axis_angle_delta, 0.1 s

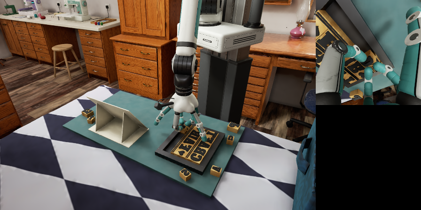R 436 327 58, 1 1 -100, -89 -46 -1, 22, tips 0 -19 132, 100 -32 139, 11 15 133, -11 15 132, -100 -33 139. Base. Camera 847 866 567, -42 -74 -52, -86 51 -4

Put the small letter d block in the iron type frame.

position: 0.0 0.0 -0.8; rotation: 0.17 -0.03 0.98 0.4; gripper: 0.7; thumb: 0.0 0.2 -0.2; index: 0.0 0.0 0.0; middle: 0.0 -0.3 -0.2; ring: 0.0 -0.2 -0.1; little: 0.0 0.0 0.0
